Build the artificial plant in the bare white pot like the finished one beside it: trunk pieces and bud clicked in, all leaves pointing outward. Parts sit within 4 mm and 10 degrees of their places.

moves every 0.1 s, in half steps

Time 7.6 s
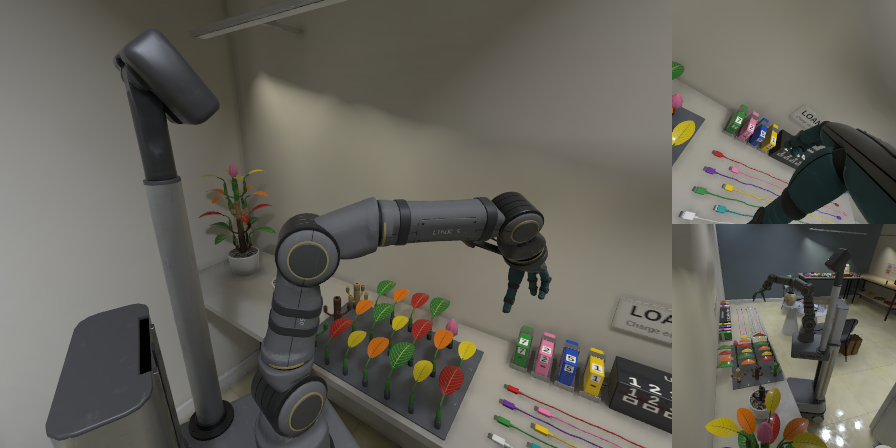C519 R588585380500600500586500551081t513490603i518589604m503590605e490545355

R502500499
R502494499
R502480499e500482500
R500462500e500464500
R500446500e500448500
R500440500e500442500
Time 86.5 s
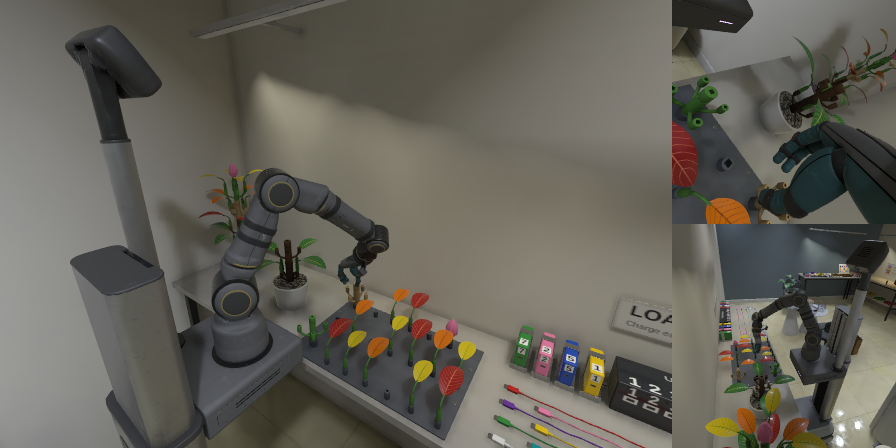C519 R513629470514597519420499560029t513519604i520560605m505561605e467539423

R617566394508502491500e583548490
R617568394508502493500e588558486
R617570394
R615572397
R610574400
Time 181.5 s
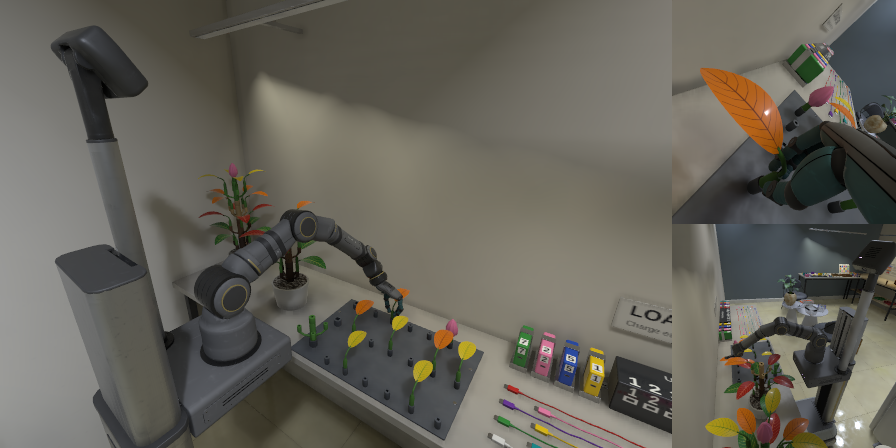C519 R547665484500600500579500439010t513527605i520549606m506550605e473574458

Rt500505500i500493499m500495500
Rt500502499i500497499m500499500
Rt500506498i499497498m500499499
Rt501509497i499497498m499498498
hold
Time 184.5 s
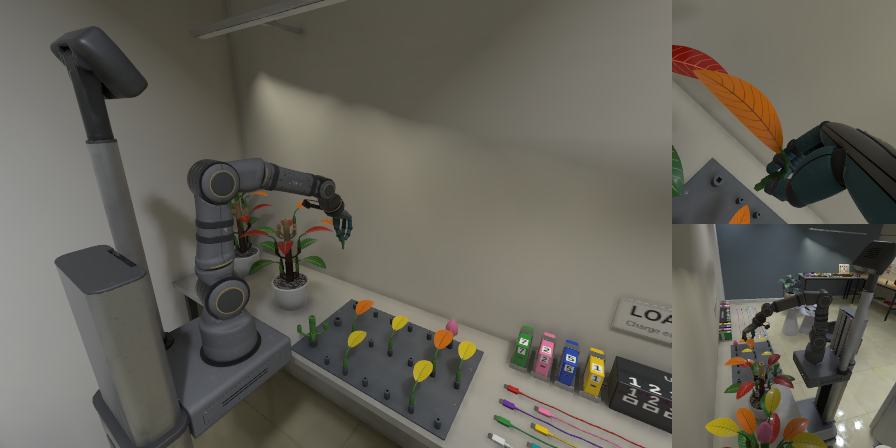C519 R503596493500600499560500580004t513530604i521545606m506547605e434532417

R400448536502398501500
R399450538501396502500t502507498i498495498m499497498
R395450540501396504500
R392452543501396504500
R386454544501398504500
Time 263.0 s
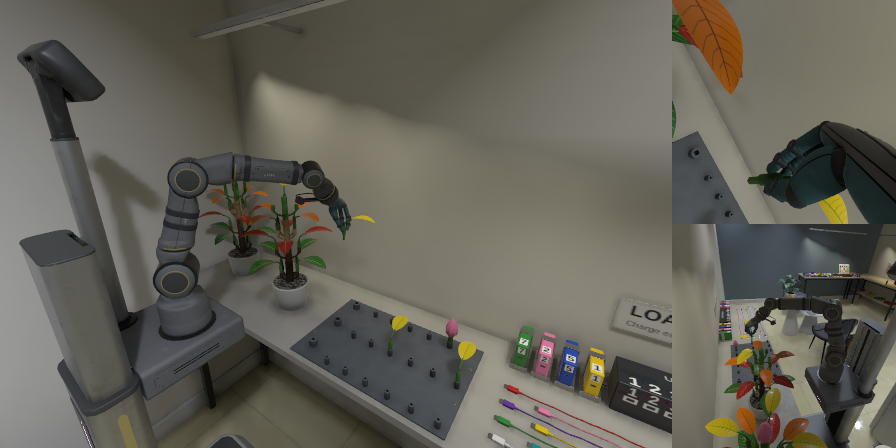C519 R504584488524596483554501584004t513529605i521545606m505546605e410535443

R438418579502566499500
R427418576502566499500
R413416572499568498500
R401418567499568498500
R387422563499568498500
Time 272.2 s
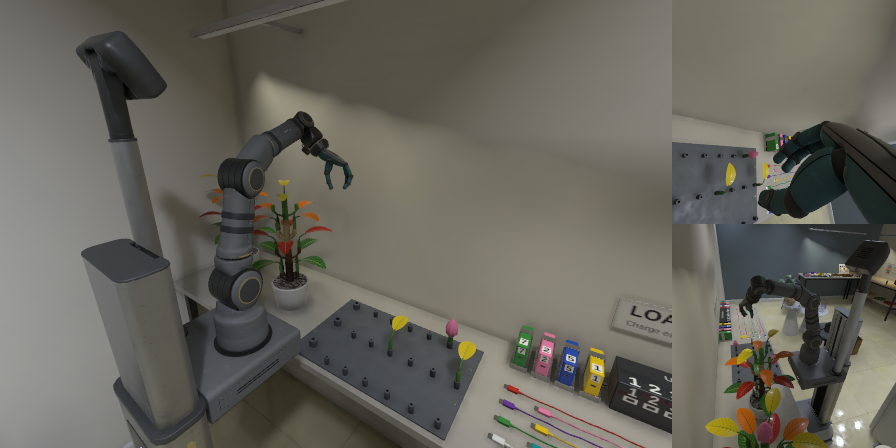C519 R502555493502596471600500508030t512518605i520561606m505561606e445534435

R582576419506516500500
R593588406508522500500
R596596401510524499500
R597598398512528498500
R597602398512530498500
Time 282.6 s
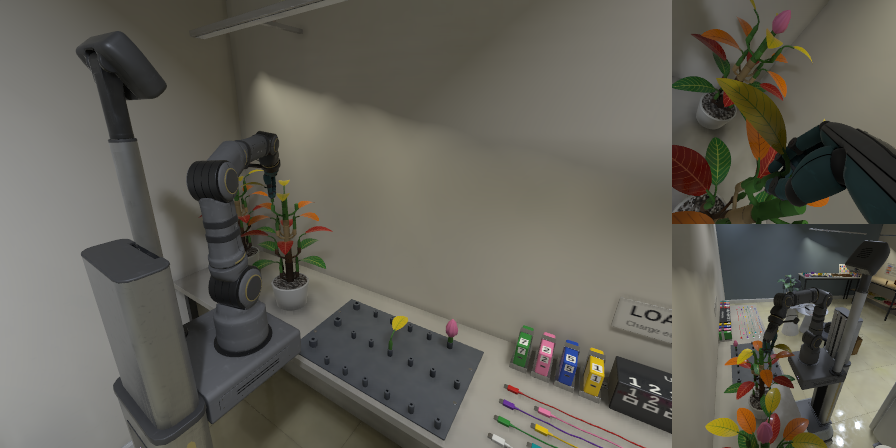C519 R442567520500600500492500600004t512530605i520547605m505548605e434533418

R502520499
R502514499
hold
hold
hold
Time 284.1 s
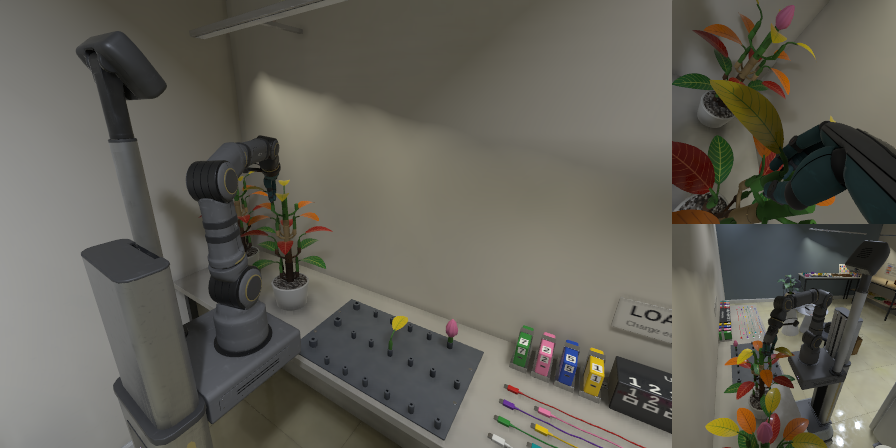C519 R442570520500600500492500600014t512526605i520552605m505553605e434533418

Rm500508500
hold
hold
Rt501500500
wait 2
R502486499
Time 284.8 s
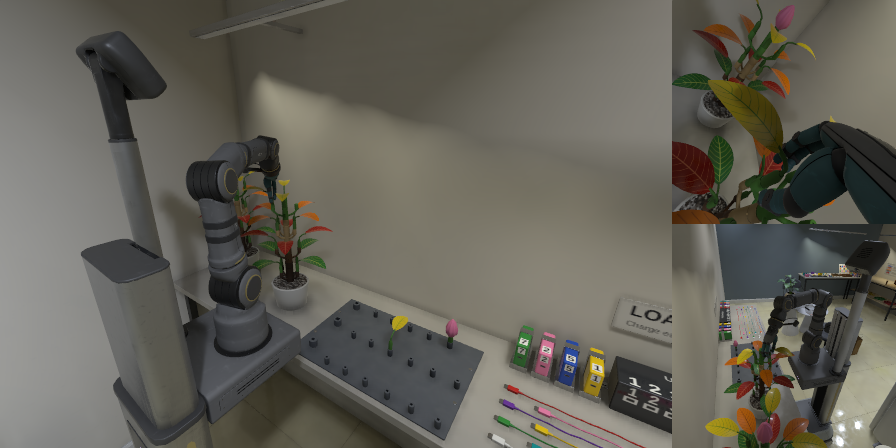C519 R442570520500600500492500600030t513518605i520561605m505561605e434533418

R502462499
R512440497
R527430494500498500500
R556438483499494498500
R586454472501490496500
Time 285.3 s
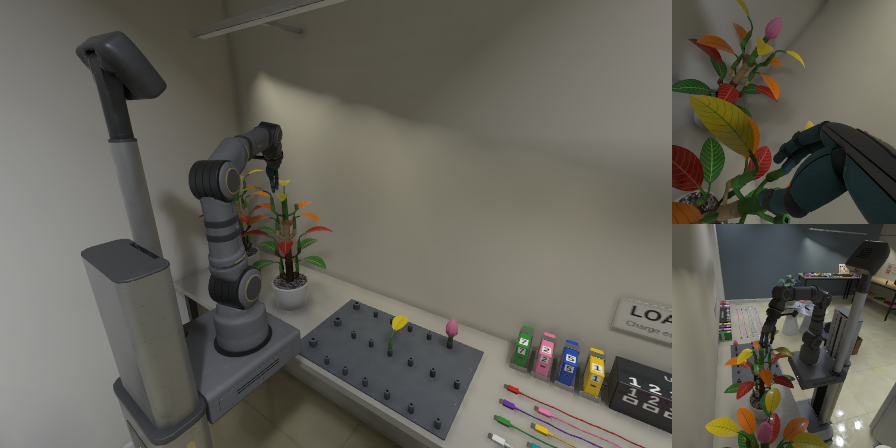C519 R447559519501600500490500600030t513518605i520561605m505561605e435533419

R612480456500484494500
R632506444500480494500
R639530434502476493500
R637550426502474491500
R631564421503472491500
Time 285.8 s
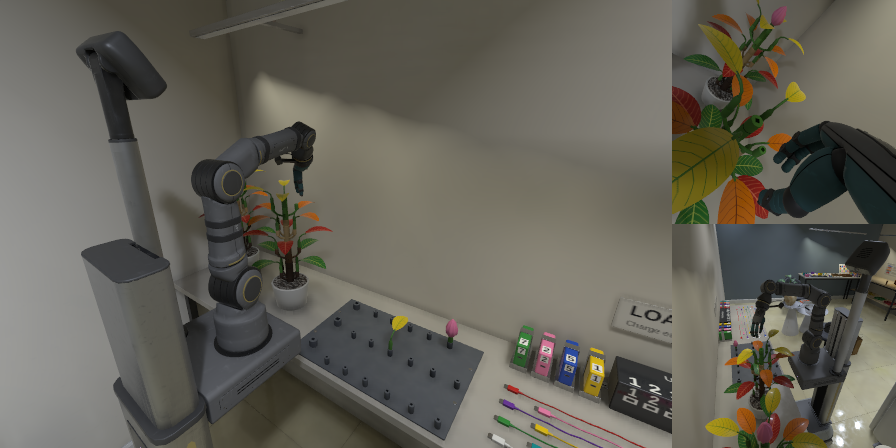C519 R472562508505600502476500597030t513518605i520561605m505561605e437533419

R625574417503470489500
R619584415503468489500
R612590413503466489500
R605596412505466488500
R598600410505466488500
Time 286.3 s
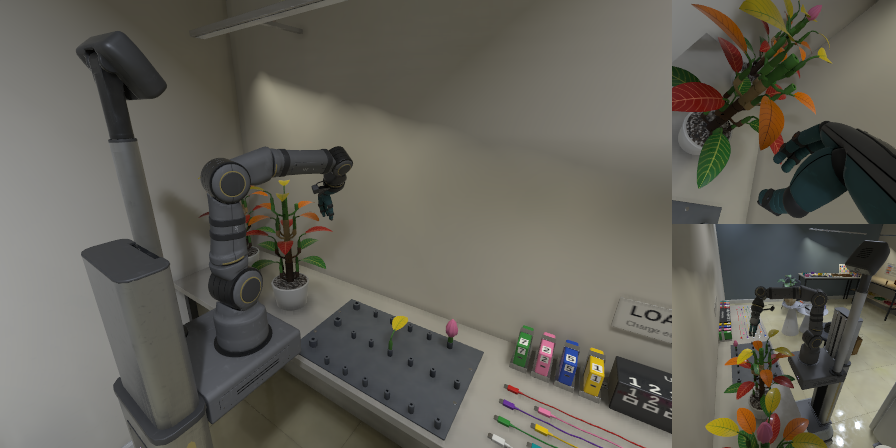C519 R495579492511599507456499590030t513518605i520561605m505561605e440533421

R594604409505466488500
R592606410505466488500
R588610409505466488500
R586612410507466488500
R581616409507468489500
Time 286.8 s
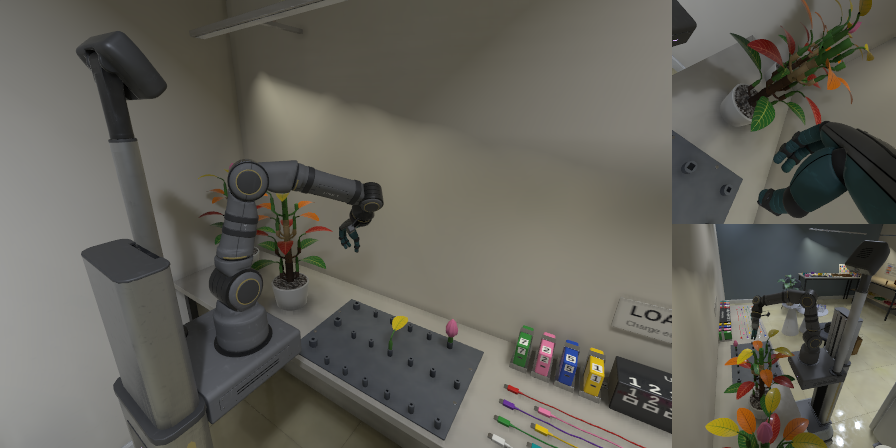C519 R513601474516598514436500577030t513518605i520561605m505561605e450534429

R580618410506470492500
R578620412506472492500
R576624413506474492500
R573628416506478492500
R568630419505482494500
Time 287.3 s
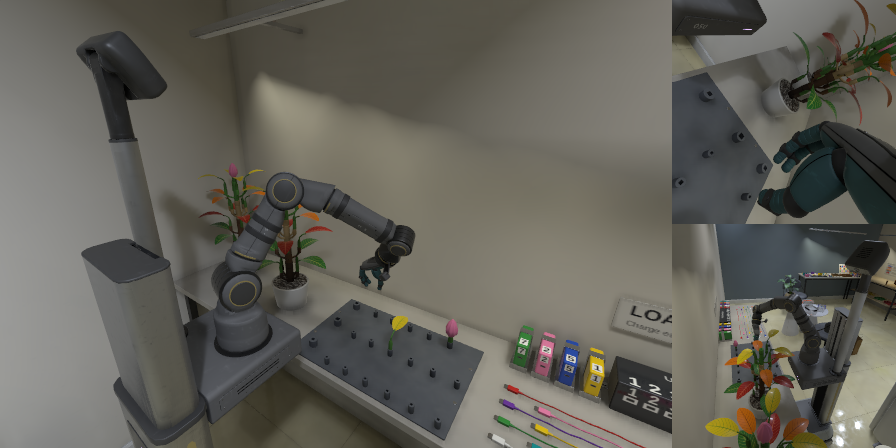C519 R528625458517596522424499564030t513518605i520561605m505561605e470544438

R564632427503488495500
R558632435501492498500e595580476
R547626446e582572455
R536616460e566562443
R524596474e549550446
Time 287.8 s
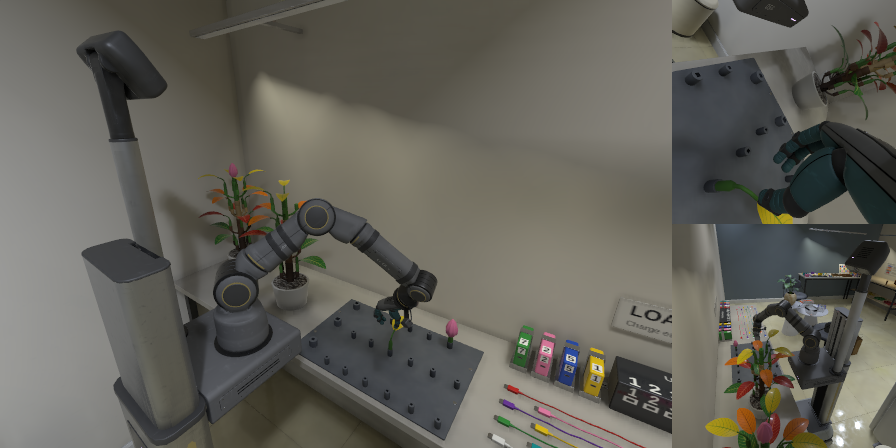C519 R538650446517596523421499561030t513518605i520561605m505561605e488559433

R512576486e534538459
R507552494e519526473
R502530499
hold
hold
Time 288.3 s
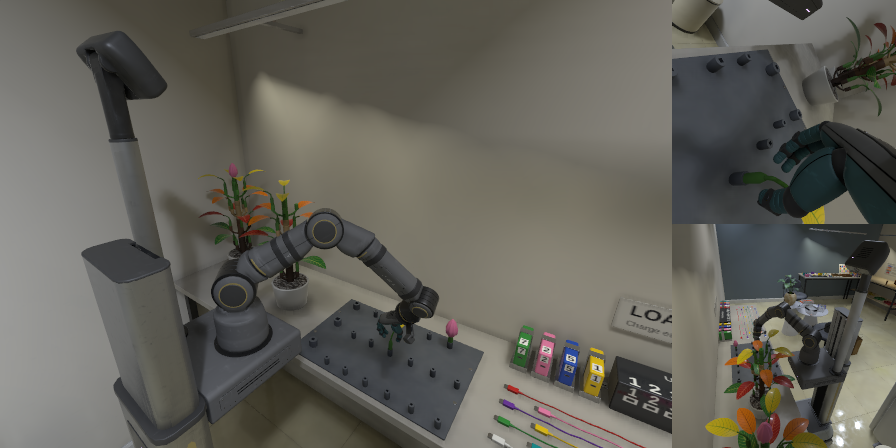C519 R539658445518596523421500561030t513518605i520561605m505561605e493564428

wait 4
R498498501
hold
hold
R498500501
hold
hold
R501508502t500504500i500498500m500497500
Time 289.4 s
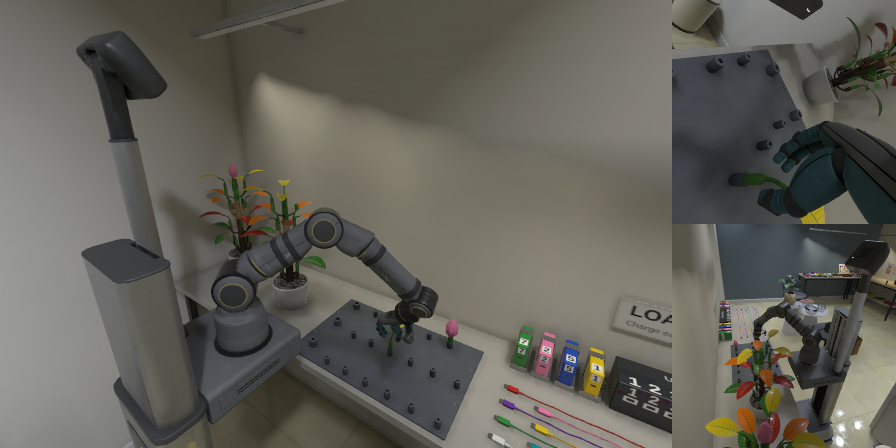C519 R539658445518596523421500561030t513518605i520561605m505561605e493564428

R501518502t500506500i500496500m500495500
R501528502i500496500m500495500e510514491
R501532502t500505500i500496500m500494500e511516486
R500528500t500505500i500496500m500494500e510514485
R500524500t500505500i500496500m500494500
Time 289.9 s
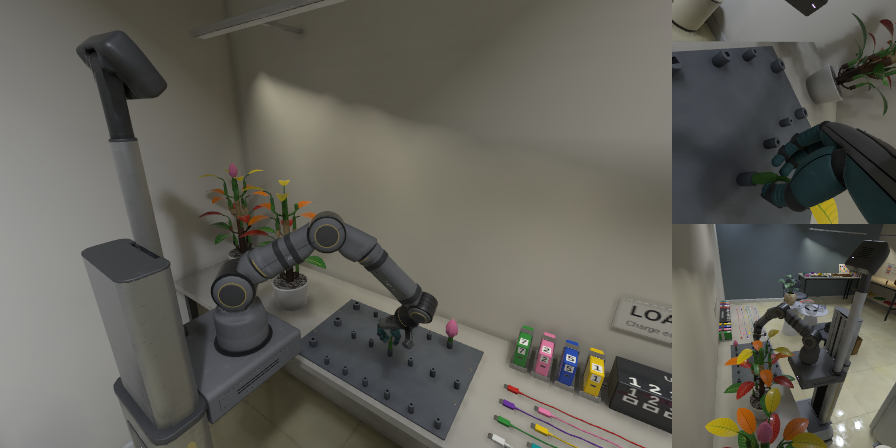C519 R539663445518596523421500561016t513525605i520555605m505553606e495566426

R500514500t500505500i500495500m500494500
Rt500505500i500495500m500494500
Rt499505500i500495500m500494500
Rt499500499i500495500m500500499
Ri500495500
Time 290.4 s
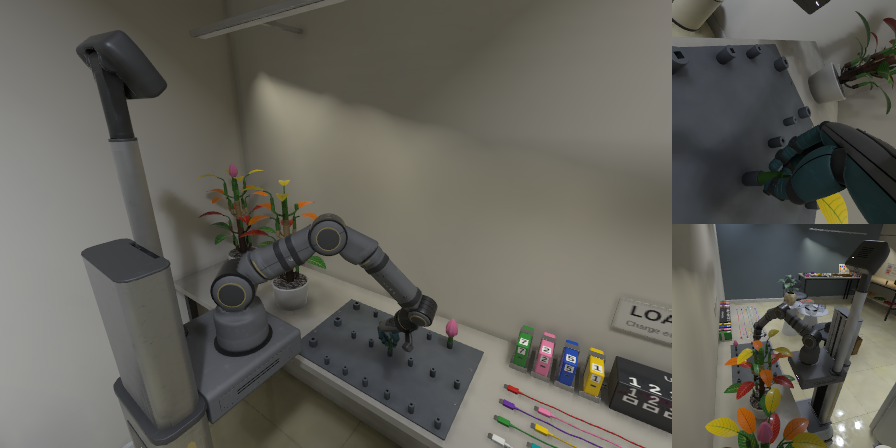C519 R539665445518596523421500561007t513529605i520549606m505548607e495567426

Rt500505498i500499499m500496498
Rt501510498i499499499m500493498
Rt501509498m500494499
hold
Rt500507498
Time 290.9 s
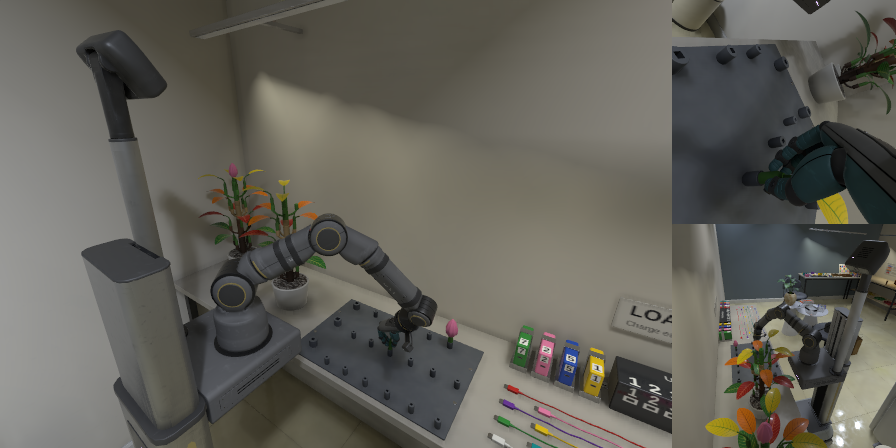C519 R539665445518596523421500561005t513530605i520549605m505547606e495567426

R500494500i500498499
R500484500
R501470502
R501456502
R496436514
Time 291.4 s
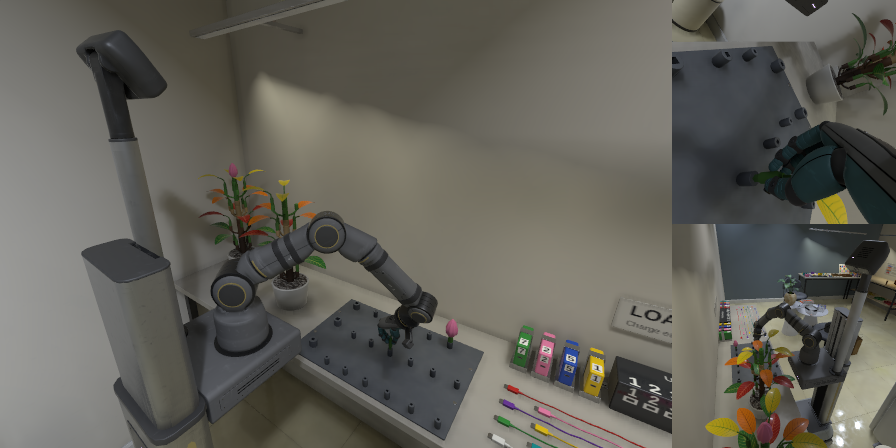C519 R539661445518596523421500561005t513530605i520548605m505547606e494565426

R487414535
R476394561500502500500
R465382586
R456380603500506500500
R450380613500512500500
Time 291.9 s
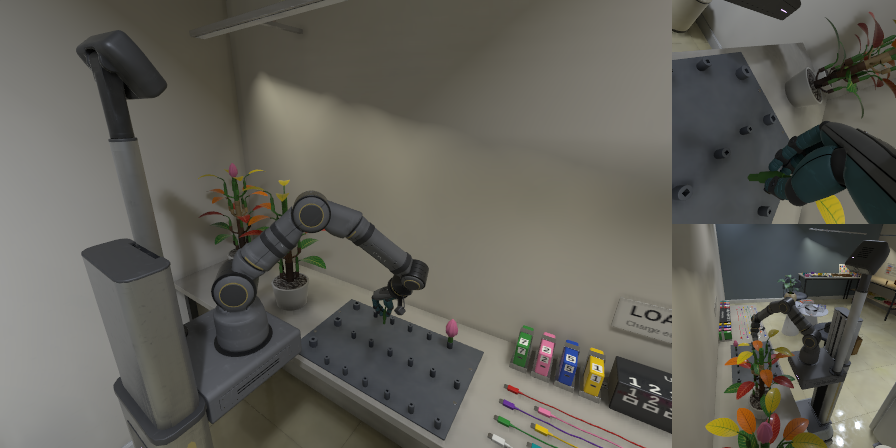C519 R535642457519596523422500562005t513530605i520548605m505547606e484552429

R445384617501518502500
R441384616501524502500t500507498
R436386615501528502500i499498499
R431386612501532502500
R428388609502534499500i500498500
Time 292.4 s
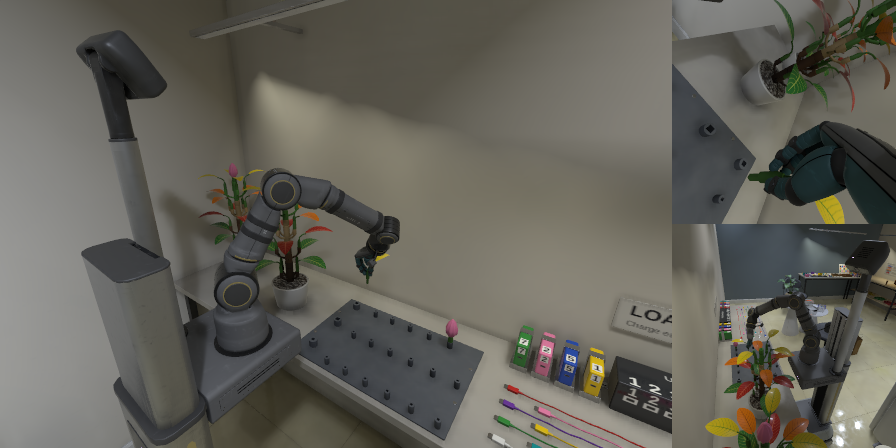C519 R523619479522596519432501574005t513530605i520548605m505547606e466540432

R423390606502536499500
R420390601502538499500
R415390598501538502500
R413390593501538502500
R407390588501538502500
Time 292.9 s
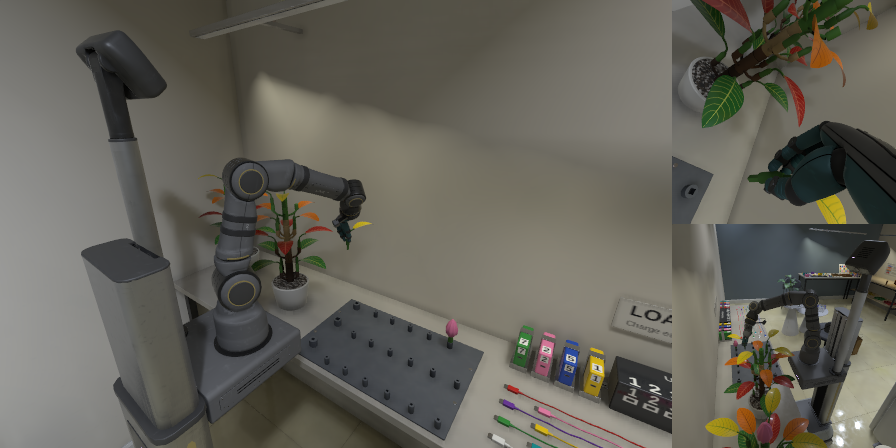C519 R507598499526596513453501588004t513531605i520548605m505547606e447533428

R404390583502538499500
R398392578502536499500
R393394576502534499500
R388396571502532501500
R388400565502528501500
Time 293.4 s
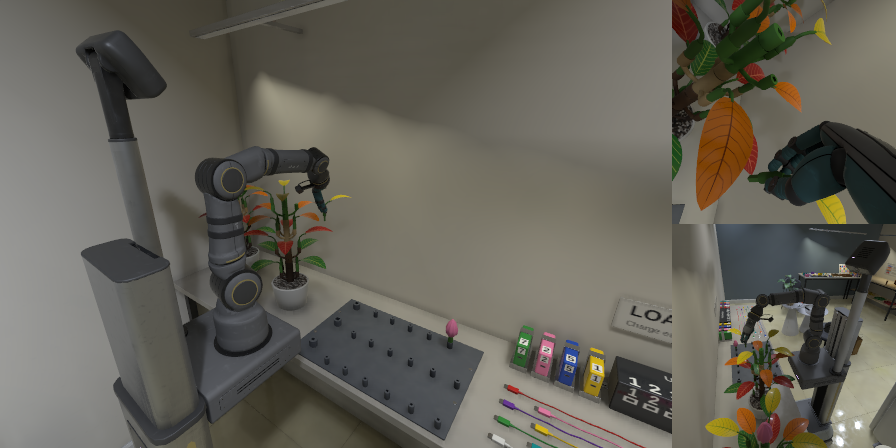C519 R486577514529595507475501597004t513531605i520548605m505547606e436532423

R389408556502524501500
R397420547501518502500
R409434538501512502500
R428456526
R455480516
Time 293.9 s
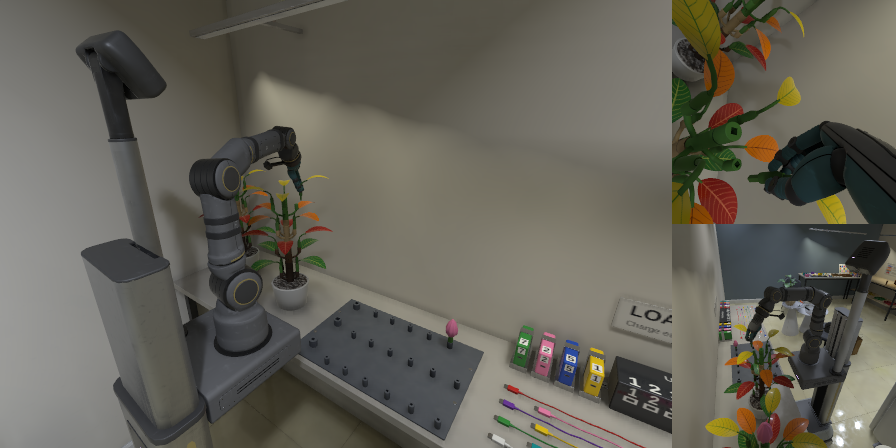C519 R466561523529596503487500599004t513531605i520548605m505547606e434532423

R477498507
hold
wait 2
R502500501
hold
R502500501500498500500
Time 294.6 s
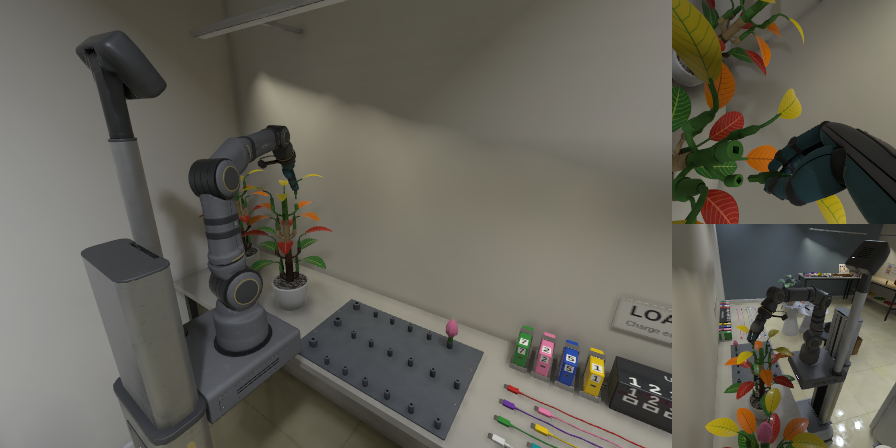C519 R463561524529596504487500599004t513531605i520548605m505547606e433532423

R504504501500492500500
R504510501500486500500
R506516500500486500500
R504522499t500506499i499498499
R504524499
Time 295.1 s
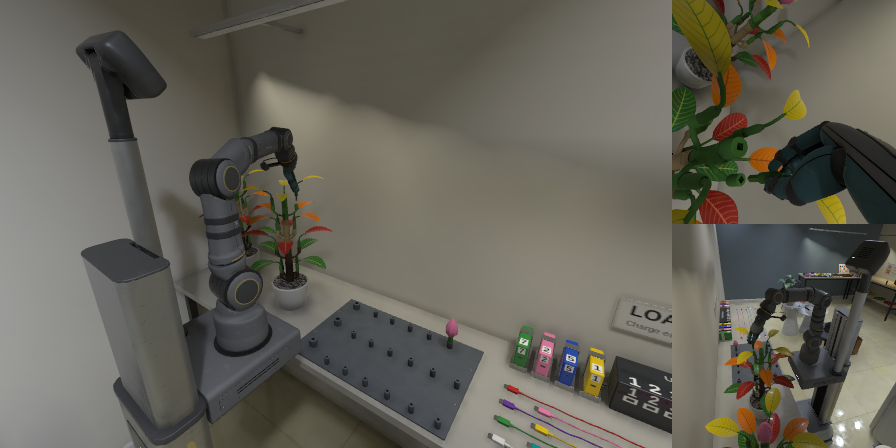C519 R464563524529596506481500598004t513530605i520548605m505547606e434532423

R502524499
R502516499
R502510499
hold
Rt500508498
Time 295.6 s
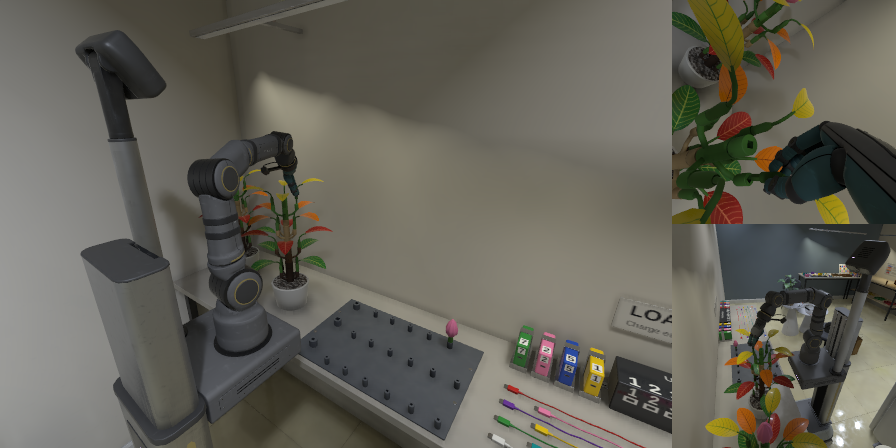C519 R463566524529596506480500598004t513530605i520548605m505546606e433532423

Rt500508497i500498499
Rt500509497m500495498
R504500501
R504496501
R504492501
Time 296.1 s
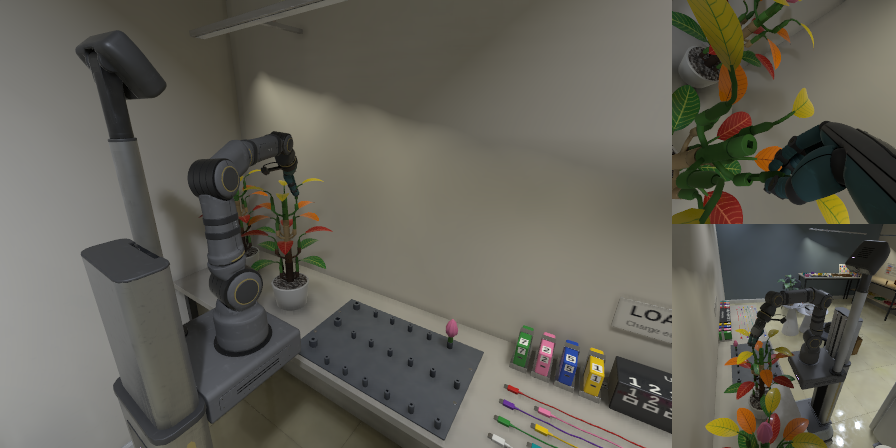C519 R463566524529596506480500598004t513531605i520548605m506546606e433532423

R502486501
R502486499
hold
hold
hold
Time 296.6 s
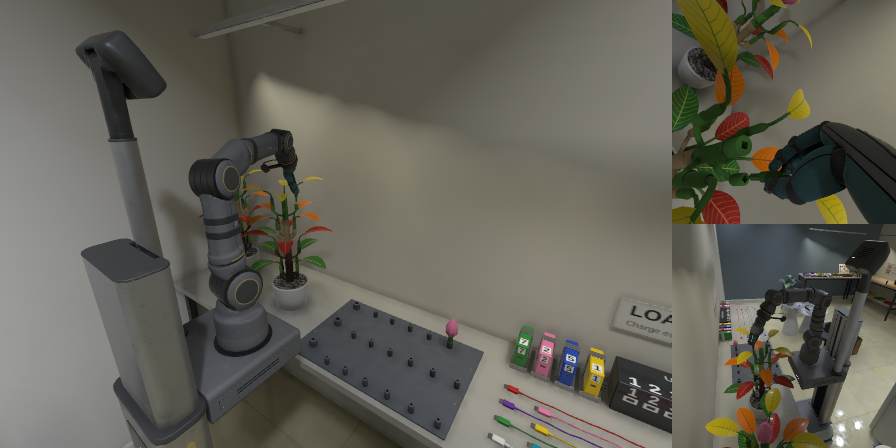C519 R463564524529596506480500598004t513531605i520548605m506546606e434532423

hold
hold
hold
hold
R504500501
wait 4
R501500498
R503504497
R503510497
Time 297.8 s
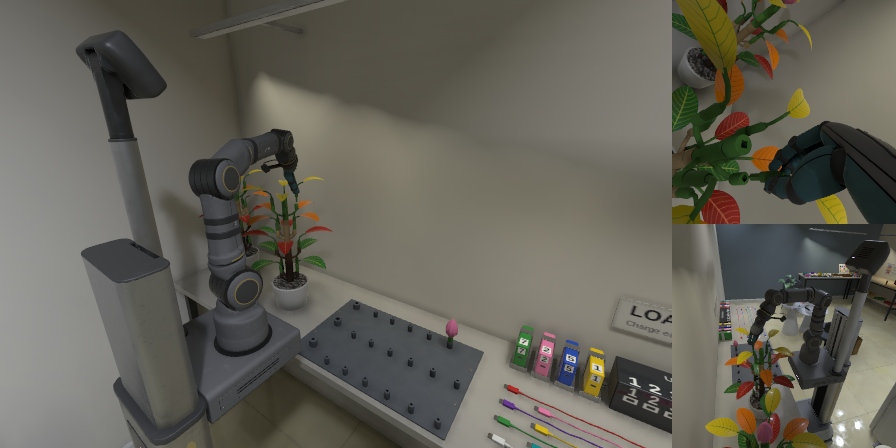C519 R464564524529596506480500598004t513531605i520548605m506546606e434532423

R503516497
R502514499
hold
hold
hold
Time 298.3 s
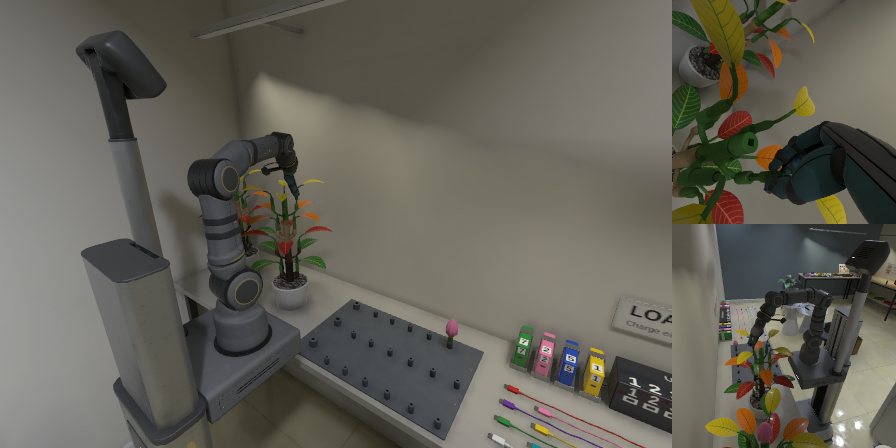C519 R464566523529596506480500598004t513531605i520548605m506546606e433532423

R502508499
R502516499
R502522499
R502520499
R502514499
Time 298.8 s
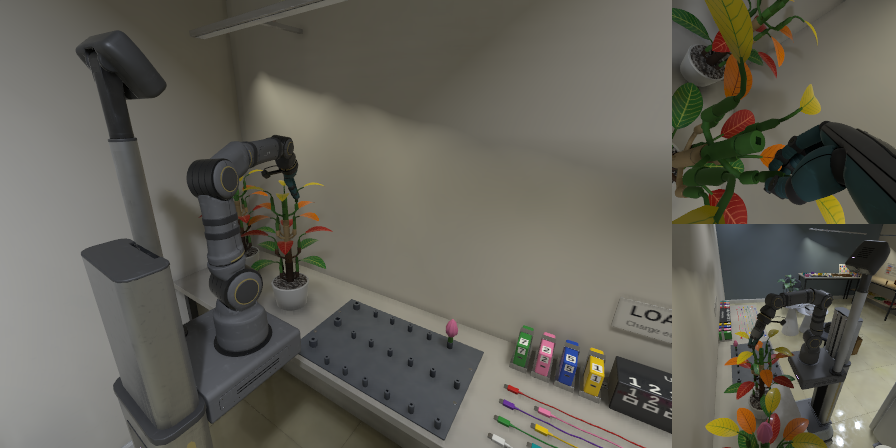C519 R464569523529596506480500598004t513531605i520548605m506546606e433532422

hold
hold
hold
hold
Rt500504499i500499500m499497499
Rt499500500i500499500m500499500
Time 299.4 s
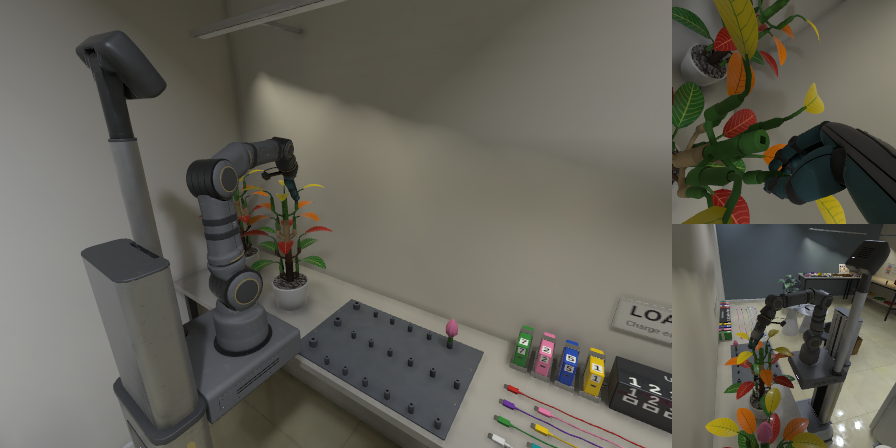C519 R464570523529596506480500598004t514531605i521548605m506547607e433532422

Rt500499500i500501500m500501500
Rt500498500i500502500m500502500
Rt500498500i500503500m500503500
Rt500497500i500503500m500503500
Rt500493499i500509500m500510499
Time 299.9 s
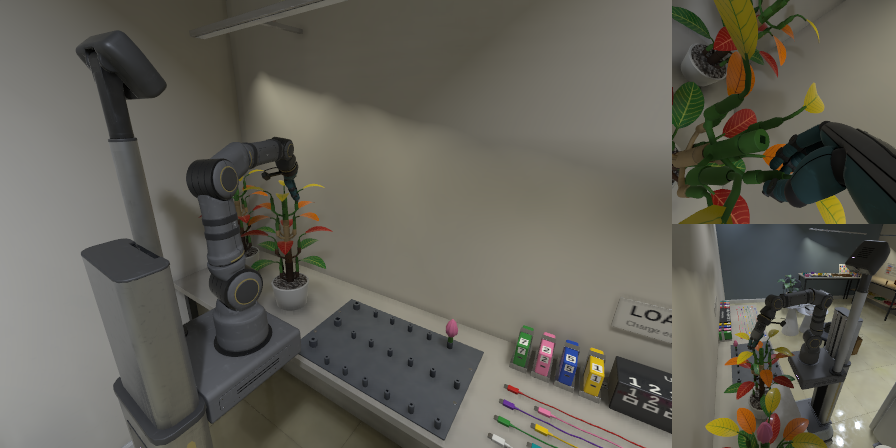C519 R464570523529596506480500598011t513527605i521552605m506550607e433532422

Rt500488499i500514500m500514498
Rt500484500i500518501m500517499
Rt499482500i500519501m500517500
Ri499511500
Ri499504500
